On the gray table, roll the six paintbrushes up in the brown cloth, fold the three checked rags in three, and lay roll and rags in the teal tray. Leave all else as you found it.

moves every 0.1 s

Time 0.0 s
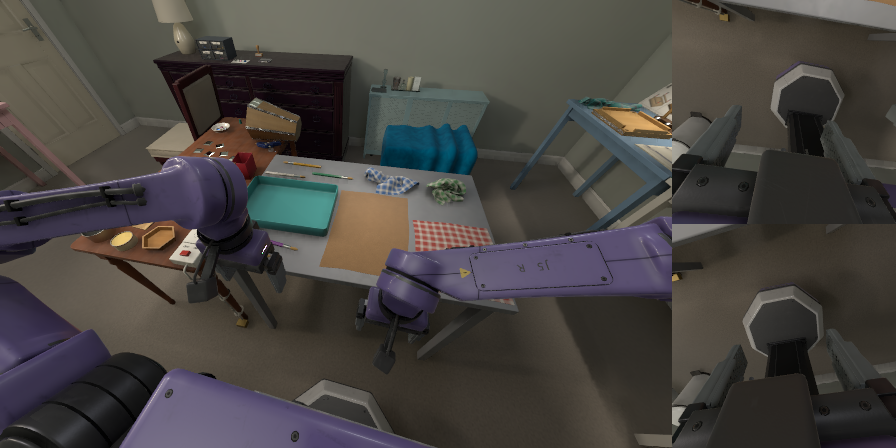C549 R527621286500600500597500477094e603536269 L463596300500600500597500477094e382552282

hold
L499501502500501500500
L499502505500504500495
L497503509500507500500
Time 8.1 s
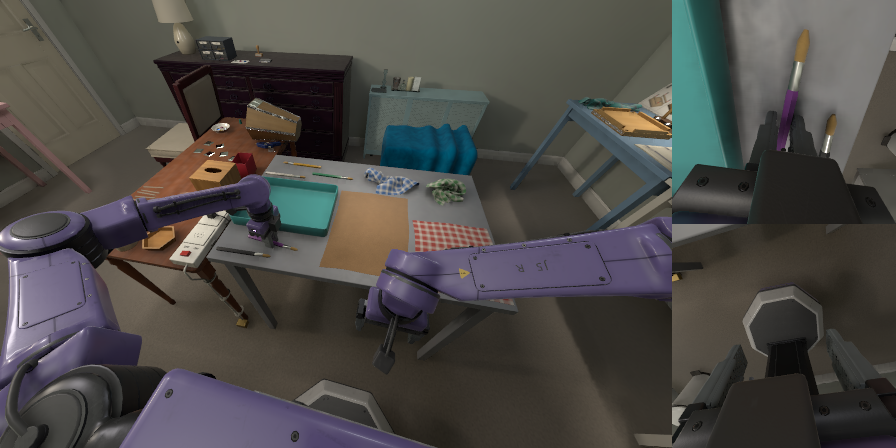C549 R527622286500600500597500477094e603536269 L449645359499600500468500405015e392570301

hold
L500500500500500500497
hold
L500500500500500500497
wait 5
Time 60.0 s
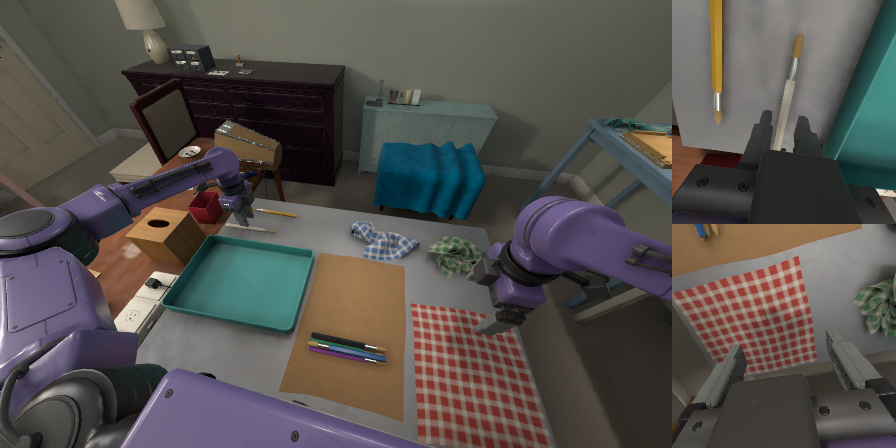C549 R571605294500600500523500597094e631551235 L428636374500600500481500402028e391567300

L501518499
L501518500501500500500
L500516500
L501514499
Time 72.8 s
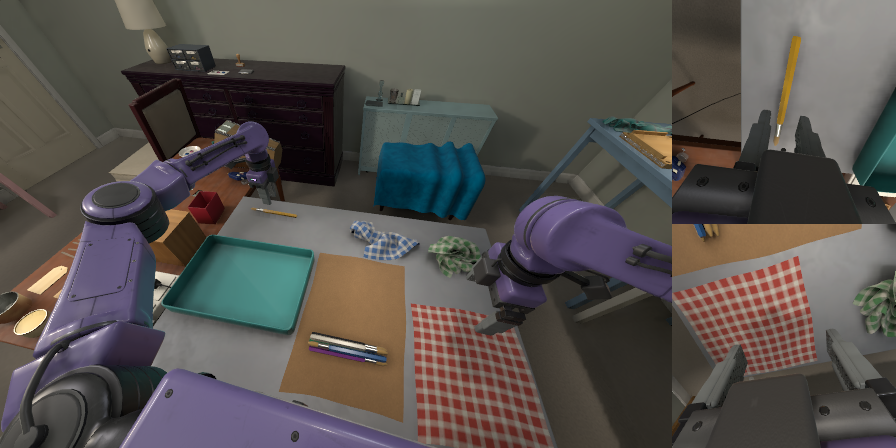C549 R571605294500600500523500597094e631551235 L444630393500600500478500402031e414567315

L500521500
L500512500
hold
hold
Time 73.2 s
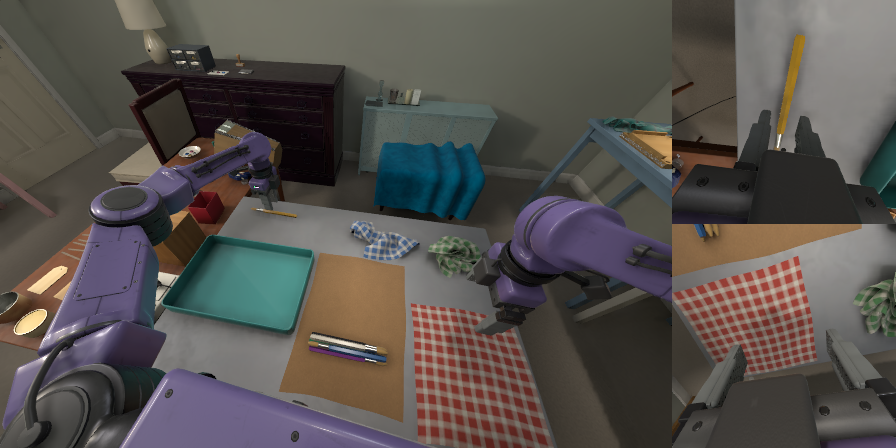C549 R571605294500600500523500597094e631551235 L444635394500600500478500402031e414569316

hold
L501502499
L501504499
L500508499
L500510500
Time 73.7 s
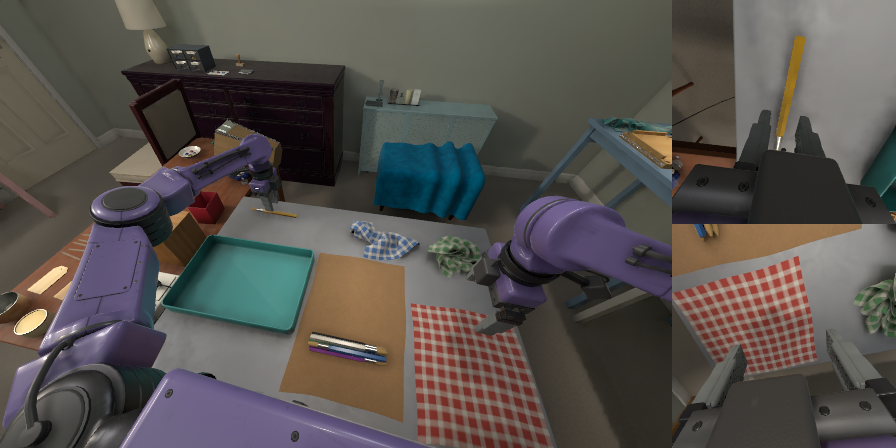C549 R571605294500600500523500597094e631551235 L444637393500600500478500402031e414569316

L500513500e501508501
L501515500e501510501
L501515499
L501513499
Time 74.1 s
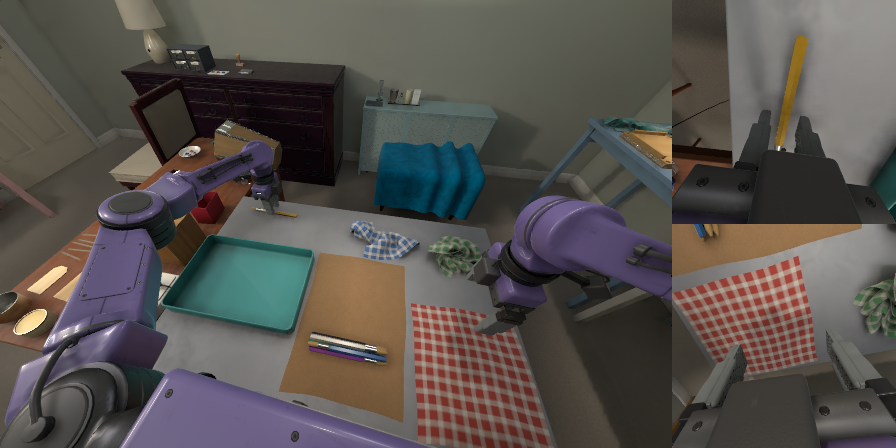C549 R571605294500600500523500597094e631551235 L444641393500600500478500402031e415572316

L501510499
L501507500
L500504500
hold
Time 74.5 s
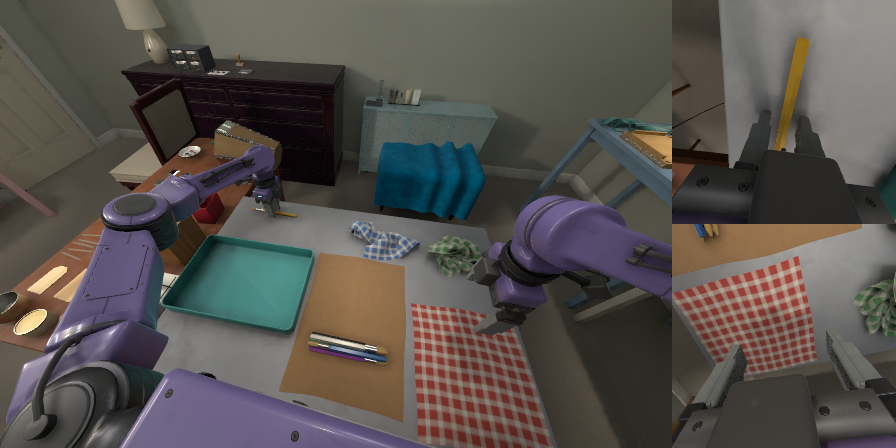C549 R571605294500600500523500597094e631551235 L445644393500600500478500402031e415573316

hold
hold
L500499500500500500497
hold
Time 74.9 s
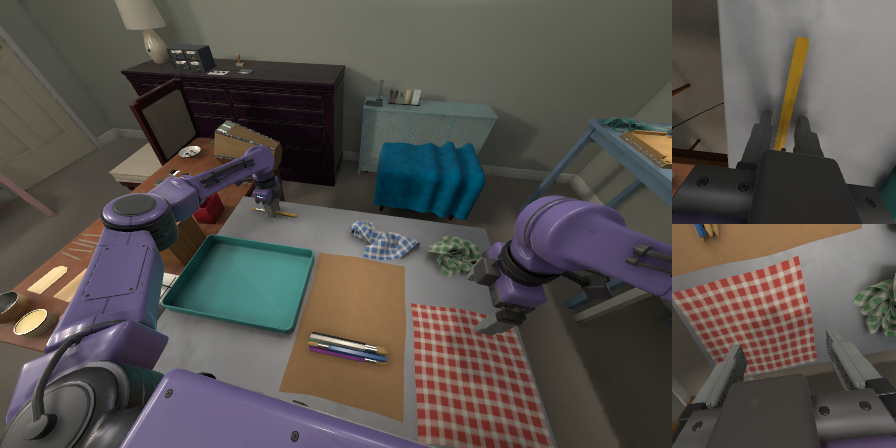C549 R571605294500600500523500597094e631551235 L445645393500600500478500402028e415573316

L500500500500500500497
L500500500
L500500500500500500497
hold
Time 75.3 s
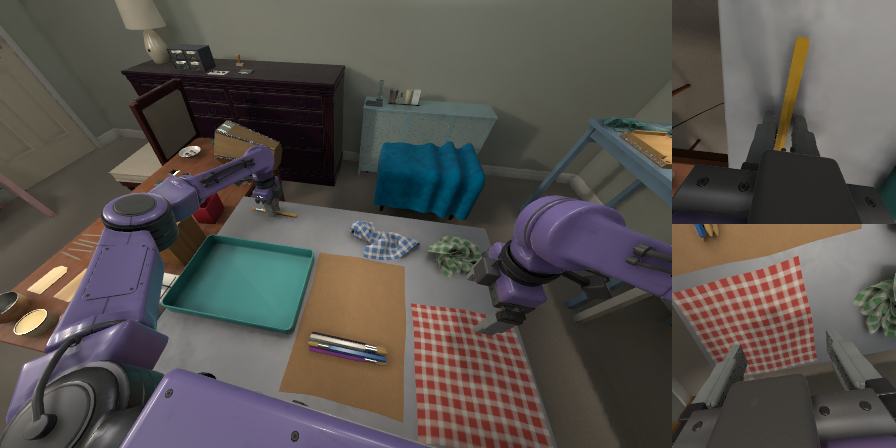C549 R571605294500600500523500597094e631551235 L445644393500600500478500402022e415573316

L500500500500500500497
hold
L500500500500500500497
hold
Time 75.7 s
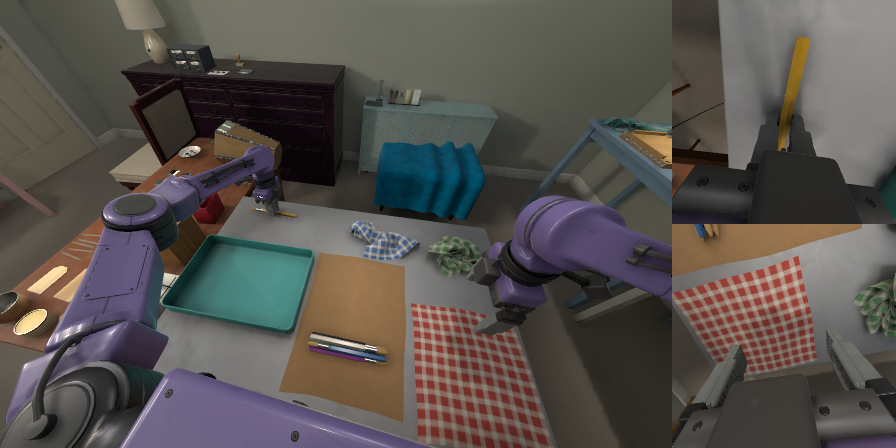C549 R571605294500600500523500597094e631551235 L445645393500600500478500402016e415573316

L500500500500500500497
hold
L500500500500500500497
hold
hold
L500499500500500500497
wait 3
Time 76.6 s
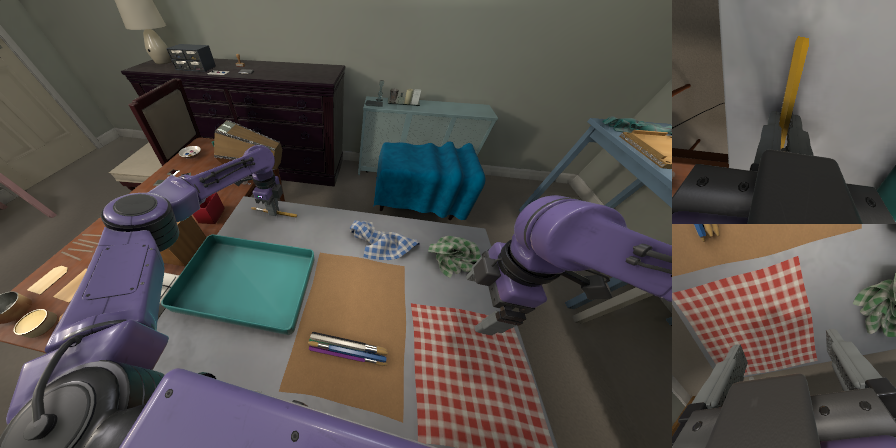C549 R571605294500600500523500597094e631551235 L445644393500600500478500402012e415573316

L500494500
L500488500
L500479500
L500471499
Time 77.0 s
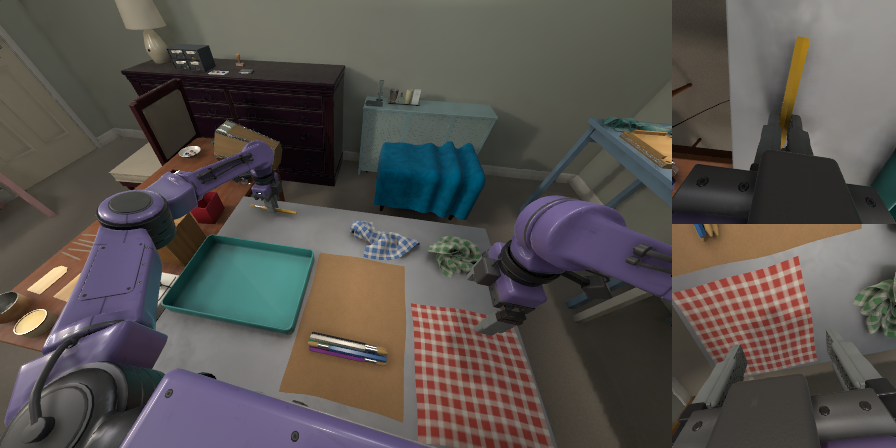C549 R571605294500600500523500597094e631551235 L445640393500600500478500402012e415571316

L500462499
L501456498
L505455491e491482494
L510460481e486483492
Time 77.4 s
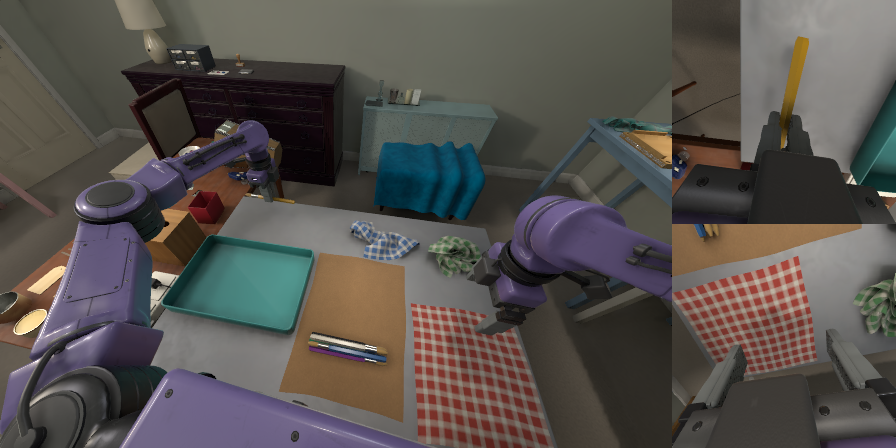C549 R571605294500600500523500597094e631551235 L446625391500600500478500402012e413565315

L516472470e480488489
L520485462
L524494458
L525499456
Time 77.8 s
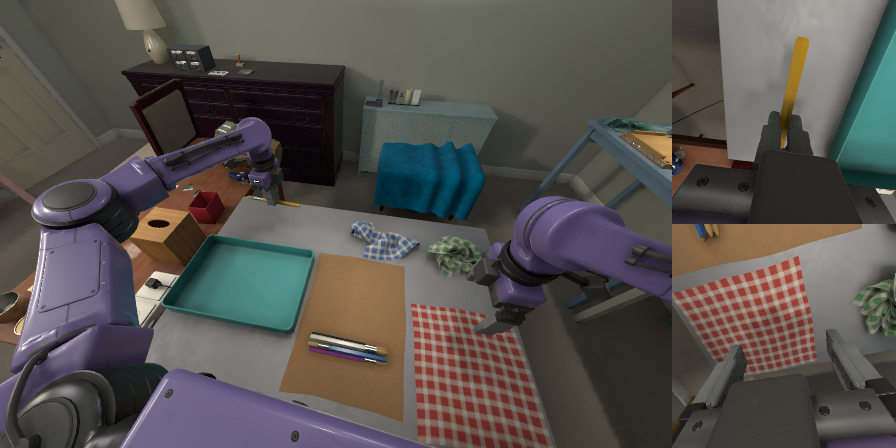C549 R571605294500600500523500597094e631551235 L453619379500600501478501402012e405562310

L525500456
L525501455
L525501455
L525501455e491499493
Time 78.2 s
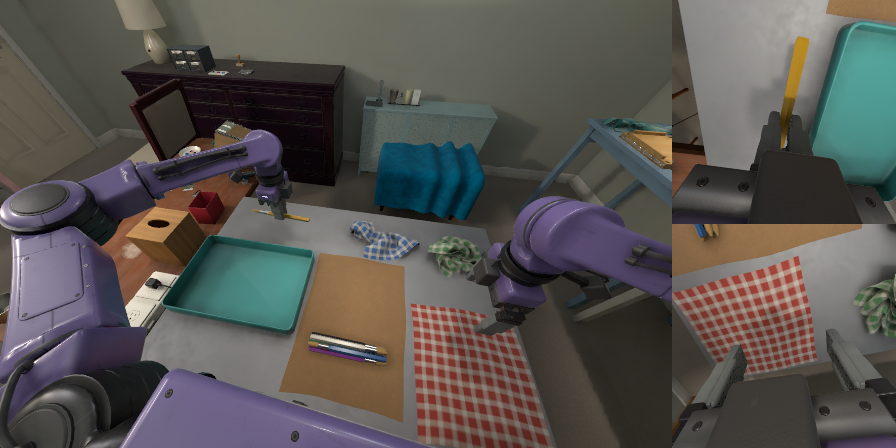C549 R571605294500600500523500597094e631551235 L461620364500600501478501402012e400559306

L525501455
L525500455
L525500455499499500500
L525500455
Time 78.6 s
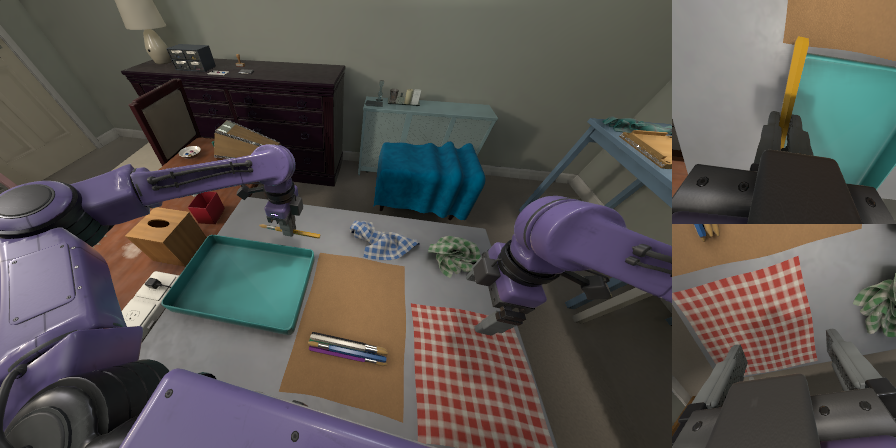C549 R571605294500600500523500597094e631551235 L470619348500600501479501402012e398558305

L525501455
L525501456e504496502
L525501456
L525500456
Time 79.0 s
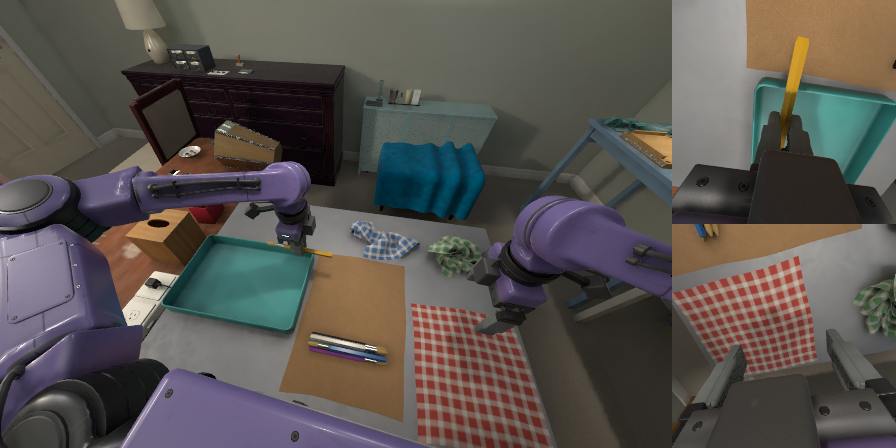C549 R571605294500600500523500597094e631551235 L479619333500600500479500402012e400556305

L524500456
L524500456
L524500456e516491508
L524500456e519491509
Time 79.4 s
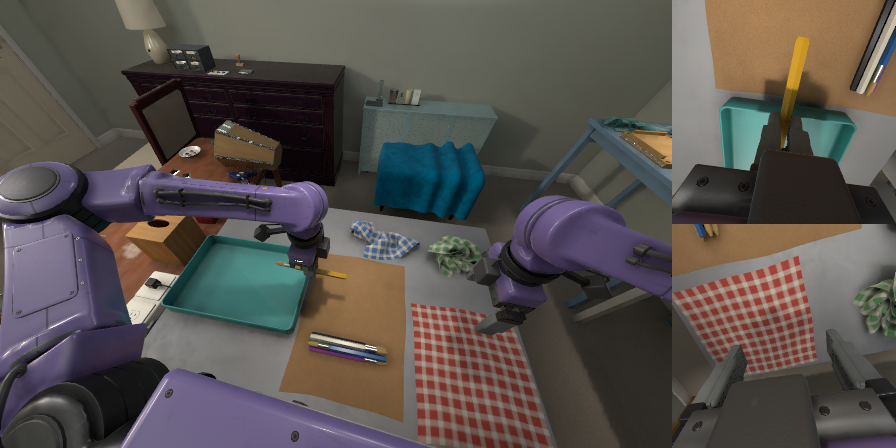C549 R571605294500600500523500597094e631551235 L487619317500600500479500402012e404552307

L524500456e522490510
L524500456e525488510
L525500456e529487510
L525500456e532487510
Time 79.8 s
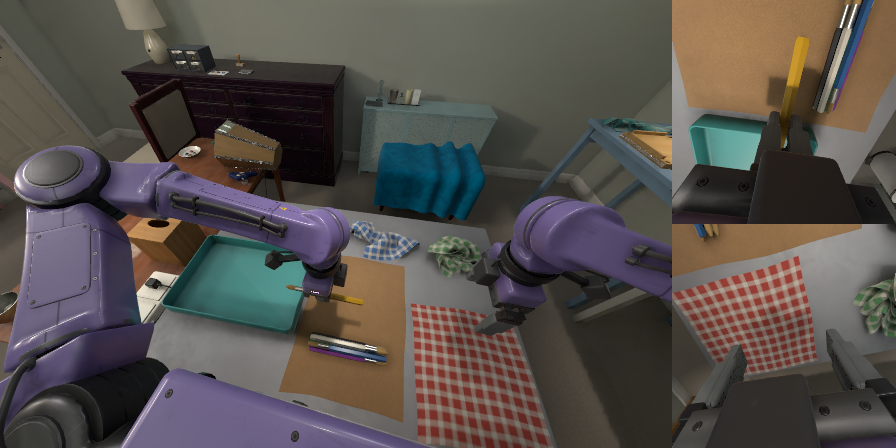C549 R571605294500600500523500597094e631551235 L496620302500600500479500402012e413548311

L525500456
L524503457
L521513461
L518523468500499499500
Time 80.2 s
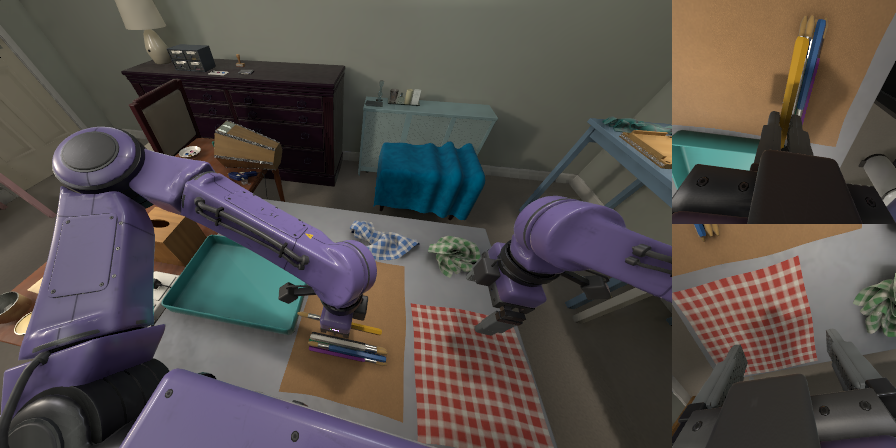C549 R571605294500600500523500597094e631551235 L504622288499600501479500402012e427543314

L511530480e528512510
L505531490e517518510
L501527497
L500521499
